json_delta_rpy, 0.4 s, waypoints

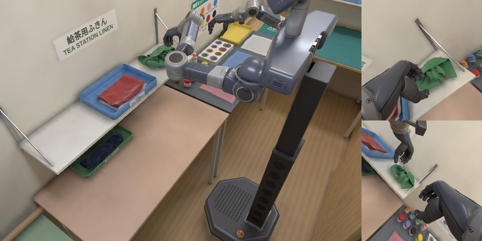R 486 -253 497, 30 11 -95, 89 33 32, 35, tips 15 22 124, 21 72 126, 4 72 125, -13 72 122, -28 74 109. L 612 -43 482, 10 -1 -99, -99 11 -10, 35, tips 15 -22 124, 21 -71 125, 4 -71 125, -12 -72 121, -27 -74 109. Base. Camera -174 1030 1279, 40 -57 -72, -82 -57 0

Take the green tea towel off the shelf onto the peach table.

{"right": {"position": {"x": -39.9, "y": -50.0, "z": -20.8}, "rotation": {"roll": 0.4, "pitch": -1.3, "yaw": 7.3}, "thumb": {"thumb_x": 0.0, "thumb_y": 0.1, "thumb_z": 0.0}, "index": {"index_x": -0.1, "index_y": 0.2, "index_z": 0.0}, "middle": {"middle_x": 0.0, "middle_y": 0.4, "middle_z": -0.4}, "ring": {"ring_x": 0.0, "ring_y": 0.1, "ring_z": 0.0}, "little": {"little_x": 0.1, "little_y": 0.1, "little_z": 0.0}}, "left": {"position": {"x": 34.8, "y": -80.6, "z": -43.0}, "rotation": {"roll": 0.6, "pitch": 5.1, "yaw": 1.4}, "grip": 0.37, "thumb": {"thumb_x": 0.0, "thumb_y": -0.1, "thumb_z": 0.0}, "index": {"index_x": 0.0, "index_y": 0.2, "index_z": 0.0}, "middle": {"middle_x": 0.0, "middle_y": -0.2, "middle_z": 0.1}, "ring": {"ring_x": 0.0, "ring_y": -0.1, "ring_z": 0.0}, "little": {"little_x": -0.2, "little_y": -0.2, "little_z": -0.8}}, "base": {"forward": 0.0, "left": -0.2, "turn_left": 0.0}}
